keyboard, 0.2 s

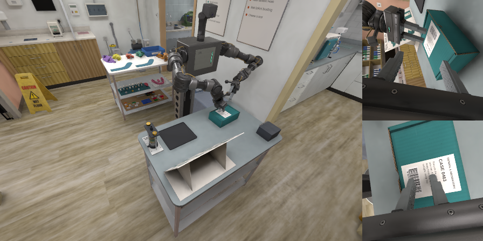R 365 734 990, 42 86 28, 57 -1 -82, 28. L 456 679 1128, -46 34 -82, 31 93 21, 70. Base. Camera 1659, 3 66 75, 100 -4 0

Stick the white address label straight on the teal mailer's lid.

R> a17 r21 s17 z39
